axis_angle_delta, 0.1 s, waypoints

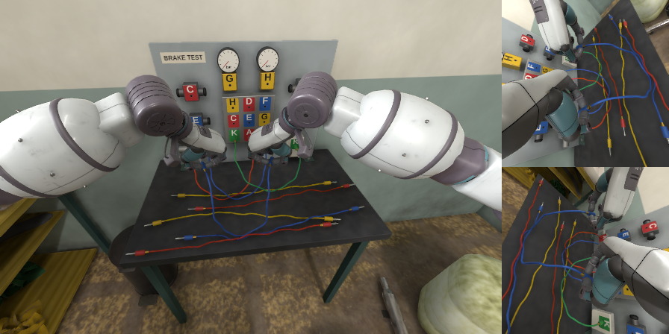R 740 -87 191, 33 -26 -91, 38 92 -13, 0, tips 24 43 133, 27 71 135, 8 56 78. L 727 116 192, 29 31 -91, -51 85 12, 0, tips 24 -43 133, 27 -70 136, 9 -56 79. Base. Head -3 38. Camera 255 -4 556, 79 -3 -62, -4 -100 0

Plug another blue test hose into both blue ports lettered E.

right position: 3.1 1.1 0.1; rotation: 0.32 -0.09 0.94 5.1; thumb: 0.1 0.5 -0.2; index: 0.1 -0.5 -0.2; middle: 0.0 -0.1 0.0
left position: 3.1 1.0 0.1; rotation: -0.32 0.01 -0.95 4.9; thumb: 0.1 -0.5 -0.2; index: 0.1 0.6 -0.3; middle: 0.0 0.0 0.0
base: 0.1 0.0 0.0
